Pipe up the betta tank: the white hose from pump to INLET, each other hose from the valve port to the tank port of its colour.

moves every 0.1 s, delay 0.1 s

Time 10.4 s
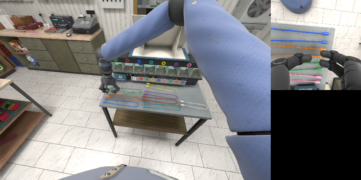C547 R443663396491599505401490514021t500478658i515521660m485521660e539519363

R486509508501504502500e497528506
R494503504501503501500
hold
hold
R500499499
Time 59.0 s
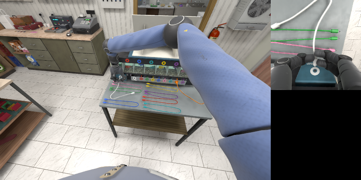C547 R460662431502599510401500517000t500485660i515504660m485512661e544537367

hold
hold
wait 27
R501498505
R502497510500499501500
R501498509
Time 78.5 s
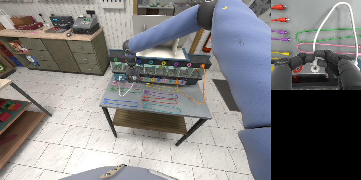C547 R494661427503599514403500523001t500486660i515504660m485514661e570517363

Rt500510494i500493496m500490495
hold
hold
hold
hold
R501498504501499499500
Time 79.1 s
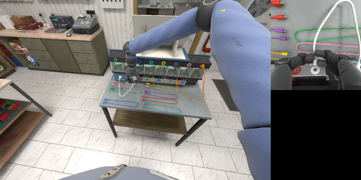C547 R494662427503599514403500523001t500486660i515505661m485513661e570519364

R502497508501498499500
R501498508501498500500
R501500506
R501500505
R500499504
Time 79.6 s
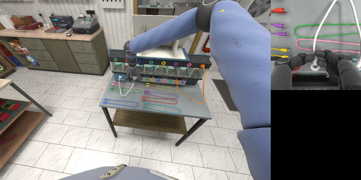C547 R495662431503599516402500520001t500486660i515505661m485514661e570520364

Rt500511493i500492495m500489495
Rt500513492i500490494m500488494
Rt500515491i500489493m500487493
Rt500516489i500488492m500485492
Rt500518488i500486491m500484491
Rt500519487i500485490m500482490
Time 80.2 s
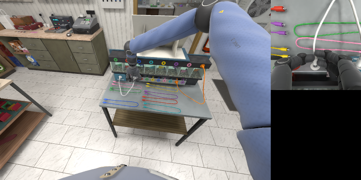C547 R495663432503599516402500520001t500486660i515504661m485513661e570520364

Rt500522484i500483488m500480488
R500498502t500524482i500482487m500479487
R500498502500499500500m500478487
R501498502i500482487
R501498503500499500500t500524482
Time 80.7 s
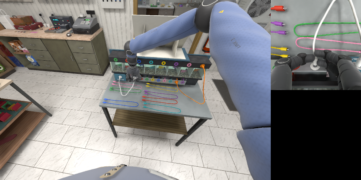C547 R495662432503599516402500519000t500486660i515504660m485513661e570520364

R501498506
R501498508
R501498510
R502498512
R502498511
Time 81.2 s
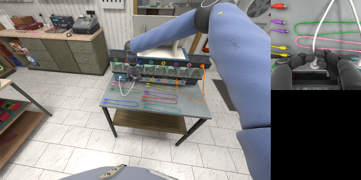C547 R495662434502599515402500519000t500486660i515504660m485513661e570521365

R501498507e494501501
R501498504
R500498500
hold
R500498500
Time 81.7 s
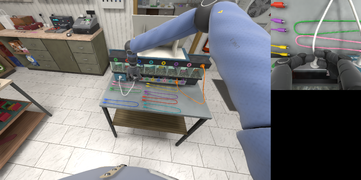C547 R495662434502599516402499519000t500486660i515504660m485513661e569520364

hold
hold
R500498499t500522484i500485489m500480488
Rt500511491i500497494m500491493
Rt500497498i500512499m500503497
Rt500491500i500517500m500508499
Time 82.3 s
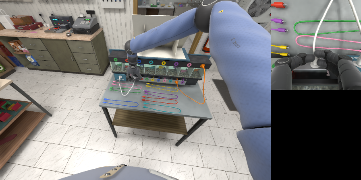C547 R496662433502599516402499519001t500486660i515505660m485514661e570520364

Rt500490500i500516500m500508499
R499497498i500510501
R500492494500499499500t500498499i500503500m500502500
R502487487500497499500
R508489475500491500500t500501500i500499500
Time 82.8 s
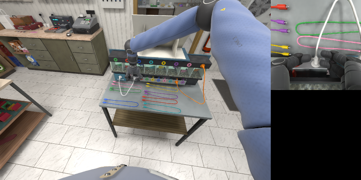C547 R496660432503599516402500517022t500477658i515522660m485521660e570518363

R514494462499486500500e527484492
R519502453499482500500e531486491
R522510448499478500500e534491491
R525512447498475500500e536493490
R527510448498473499500e538496489
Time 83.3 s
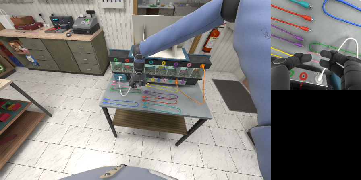C547 R508662406497599515402500480021t500477659i515521660m485521660e589509358

R528506452498471499500e548511489
R527503458498470499500e557523488
R524501462498470499500e554526487
R519501463498469499500e541521488
R510501464498469498500e523508492
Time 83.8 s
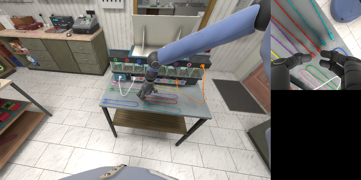C547 R521664383491599509429500429021t500477659i515521660m485521660e615516350

R503502465499470498500e508501496
R501505468499473498500e504500498
R502509472499478499500e511512498
R504510479499485500500e517523497
R505509486499490500500e516519497
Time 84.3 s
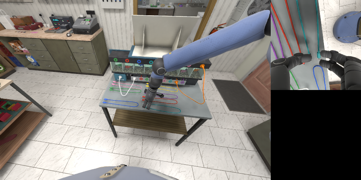C547 R523667367490599504466500406021t500477659i515521660m485521660e619518349

R503504493e506511499
R499500497500499499500
hold
R498498500500500500500
hold
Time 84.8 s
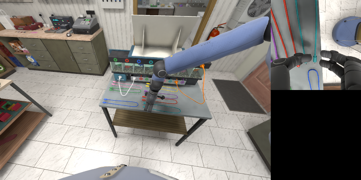C547 R524669365490599503473500404021t500477659i515521660m485521660e622522349

hold
R495507501502499498500
R490515502504498497500
R490516501503499497500
R494512500502500498500
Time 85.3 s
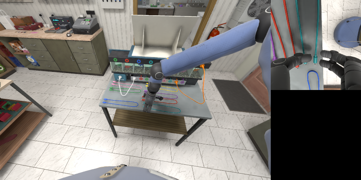C547 R522674366493600506474504403021t500477659i515521660m485521660e616526353

R498506499
R500501499
hold
hold
hold
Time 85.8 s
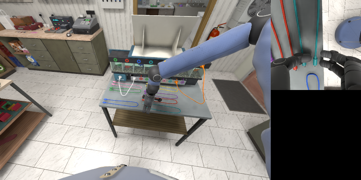C547 R521676366494600507474505404021t500477659i515521660m485521660e615527353

Rt500505500i500495500m500495500
R498500499
Ri500495500m500495500
Rt500503500i500495500m500495500
Rt500503500i500495500m500495500
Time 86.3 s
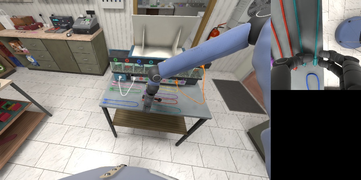C547 R521677366494600507474505404011t500482659i515516660m485516660e615527354

Rt500503500i500495500m500495500
Rt500501500i500495500m500495500
Rt500499500i500495500m500501500
Ri500495500
Ri500495500
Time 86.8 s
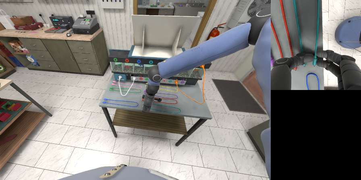C547 R521676366494600507474505404006t500483659i515509660m485513660e615527354

Ri500495500
Rt500502500i500500499m500499500
Rt500504498i500499499m500497499
Rt500505498
R499496499i500498499
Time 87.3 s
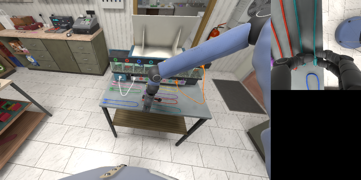C547 R521677366494600507474505404004t500484659i515507660m485514660e615527354

R500491499
R500485499e503488496
R501480499499499500500
R502480499498499500500
R502483499498500500500
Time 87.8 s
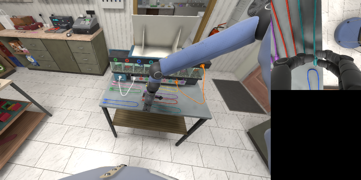C547 R522670365493600506475504403003t500484659i515507660m485514660e616522352

R501490499
hold
R499499499
hold
R499497499t500504498i500497498m500496498
R503489499500501500500t500507496i500495497m500494497
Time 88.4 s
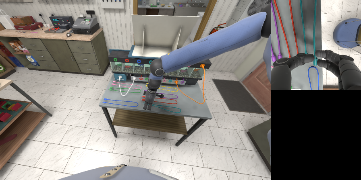C547 R523666365493600505475503403003t500484659i515507660m485514660e618519350

R509480500500502500500t500509495i500493496m500492496
R525475501500504500500e530482479
R541476503500507501500e542484470
R552482511500512501500e548492466
R555490520499517500500e544501469
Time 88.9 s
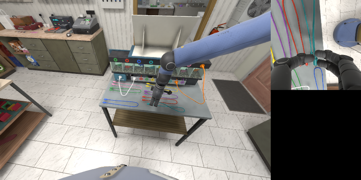C547 R540656368492600506463503407002t500485659i515506660m485514660e635512338

R551497531499522500500e536507475
R546502539500526500500t500510495m500491496e525510483
R541504543500529500500t500511493i500492495m500490495e516511490
R536503544500531500500t500513492i500490494m500488494e511512495
R529499542501532500500e506512499
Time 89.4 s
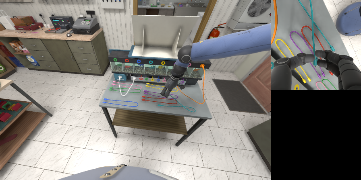C547 R565657390494600507423500437002t500485659i515506660m485514661e647516329

R523496540502532500500t500514491m500487493e500509503
R517495535501532500500i500489494e496507506
R513493530501531500500t500515491e495507507
R509493525502530500500m500486493e495508507
R506495520502528500500t500516490i500488493e494506507
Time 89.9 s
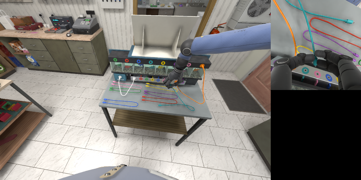C547 R575655409499599510400500492001t500485659i515505660m485514661e646520331

R504504516501522500500m500485492
R503513514500516500500t500517489i500487492m500484492
R502518510500509500500t500516490i500488493m500485492
R500515507501503499500t500513492i500490495m500488494
R499508502501501499500t500511494i500492496m500490495
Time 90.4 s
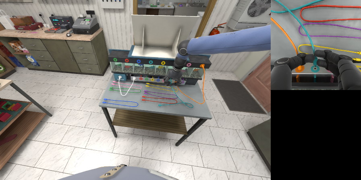C547 R578662416502599510402500519001t500485659i515505660m485513661e643526336

Rt500510494i500493496
hold
hold
hold
R500498505
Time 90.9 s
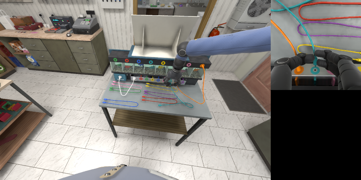C547 R578662416502599511402500519002t500485660i515505661m485513661e643526336

R500496510499501500500
R500497509
R500500506
R500500504
R500499504
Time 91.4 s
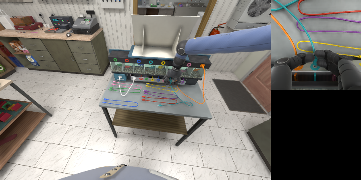C547 R578662420502600510402500520002t500485660i515505661m485513661e640527338

Rt500511493i500492495
Rt500513492i500491494m500488494
Rt500515491i500489493m500487493
Rt500516490i500488492m500486492
Rt500518488i500487491m500484491
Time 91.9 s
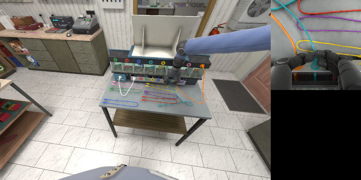C547 R578662421502599510402500520001t500485660i515505661m485513661e640527338

Rt500519487i500486490m500483490
Rt500522485i500484489m500481489
R499498502500499500500t500524483i500482487m500479487
hold
R499497503500499500500t500524482i500482487m500478487
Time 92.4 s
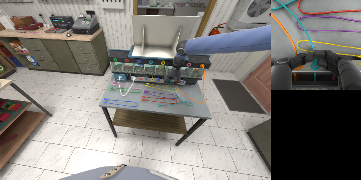C547 R578662421502600510402500519001t500486660i515504660m485513661e640527338

R500497504500499500500
R500498506
R500498508i500482487
R500497510
R500497512e493499505
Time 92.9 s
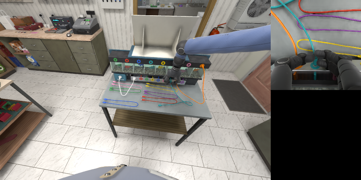C547 R579662422502600509402500518000t500486660i515504660m485513661e640528339

R500497509
hold
R499497505
R499497501
hold
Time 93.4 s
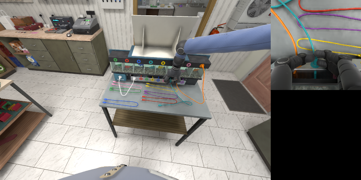C547 R579662423502600510402500518000t500486659i515504660m485513662e639527339

R498497501
R498497501
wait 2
Rt500522484i500484489m500480487
R498497500t500512491i500496494m500490492
Rt500500498i500509499m500501497
Rt500495499i500513500m500505498
R498497500t500494500i500513501m500505499
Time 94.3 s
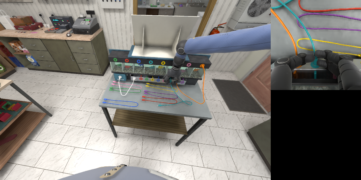C547 R579662422502600509402500518004t500485659i515509659m485514660e639527339

R498496499t500495500i500508501
R496491497t500498500i500503500m500504500
R492484495500502501500m500502501
R482485492500506501500t500501500i500499500
R471490489499510502500m500499500
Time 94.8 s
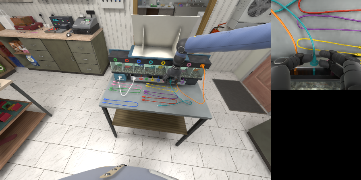C547 R576658421501600510402499521016t500480658i515518660m485519660e639525338

R458500486499513503500e486507512
R450510482499515503500e483512515
R447515477500515504500m500499500e487518513
R448516474500514505500e490522511
R449512478500515506500e487521512
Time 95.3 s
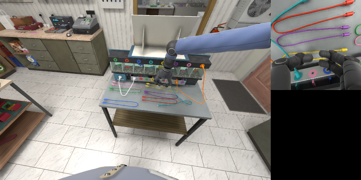C547 R552662411498600509411494546014t500481658i515518660m485518660e632531344

R450508485500513505500e484517513
R455504494500502504500e481511513
R462502501500490503500
R472500503500484501500
R480500503500483500500
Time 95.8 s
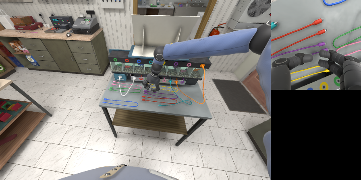C547 R528666407492599509413488549014t500481659i515518660m485518660e621535352

R486499502500487501500
R492499500500492501500
R497499500
hold
hold
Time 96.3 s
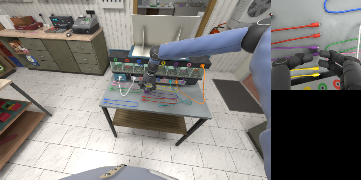C547 R523666408490599507406488533014t500481659i515518660m485518660e618535353

hold
R496506500500497500500t500491500i500509500m500508500
R493513500500494500500t500490500i500510500m500510500e492508505
R491518500501494499500e490510506
R491519500501495500500e490513506
R495516500500496500500
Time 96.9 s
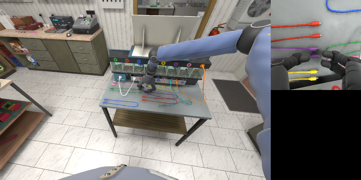C547 R520673408489599507404488526033t500472659i515527660m485527660e615539355

R498510499
R498505493
R497500488
R497500486t500499501
R497498488500499500500
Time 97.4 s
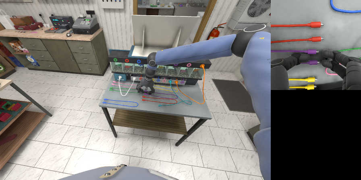C547 R519677406489599506403488523033t500472658i515528660m485528660e615541356

R499491494500494498500
R502483501500488495500t500499501
R504481505501476494500e486475503
R506485506501464495500e486474502
R508489506502457496500e493477499
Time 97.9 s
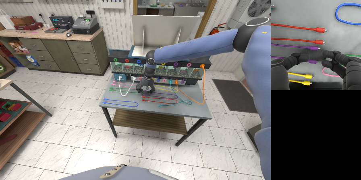C547 R521671405494600505400494495035t500470659i515528660m485528660e610531356

R510493506503455498500e496481498
R510496505502454499500e499483497
R509498505502454499500e498487498
R508499505503455500500e498488498
R508499504503458501500e499491498
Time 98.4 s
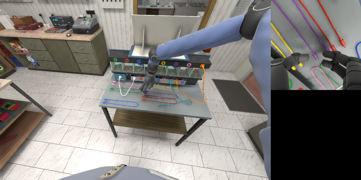C547 R526669409492600504440498420035t500470659i515528660m485528660e609521355

R506501503502467501500e507504498
R504503502501477500500e509515500
R502502501500488500500e504511501
hold
hold
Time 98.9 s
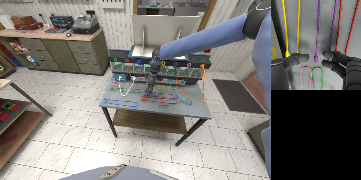C547 R529670410490599501482499402035t500470659i515528660m485528660e611522354

hold
hold
hold
R496505499495501501500t500506500i500495500m500495500e498519505
R493511499490501502500e497532508
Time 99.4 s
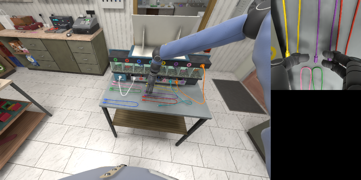C547 R529671410489599499481496402033t500471659i515527660m485527660e611525355

R494514499491501502500i500495500m500495500e494529508
R496512499t500503500i500496500m500496500
R496507499499500500500t500499499i500499499m500499499
R495502499t500507496i500493497m500493497
Rt500501499i500498500m500498500
